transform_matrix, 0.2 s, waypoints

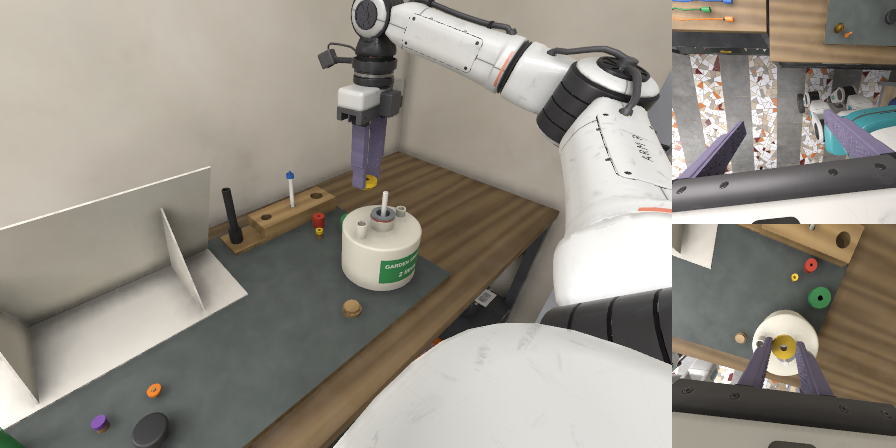R 426 -540 223, 1 0 -100, 1 -100 0, 38. L 230 340 371, 0 0 -100, 0 -100 0, 128. Base. Head -51 35. Camera 125 -69 503, 51 -64 -57, -78 -62 0
right matrix: 1.000 0.011 0.011 0.426 0.011 -1.000 0.002 -0.540 0.011 -0.002 -1.000 0.223; gripper: 0.038
left matrix: 1.000 0.002 0.000 0.230 0.002 -1.000 -0.001 0.340 0.000 0.001 -1.000 0.371; gripper: 0.128
base: 0.000 0.000 0.000
head: -0.899 0.611

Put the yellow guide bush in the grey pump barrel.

right matrix: 1.000 0.011 0.005 0.411 0.011 -1.000 -0.002 -0.549 0.005 0.002 -1.000 0.239; gripper: 0.034
left matrix: 1.000 0.002 0.001 0.231 0.002 -1.000 -0.001 0.340 0.001 0.001 -1.000 0.371
base: 0.000 0.000 -0.001
head: -0.909 0.611
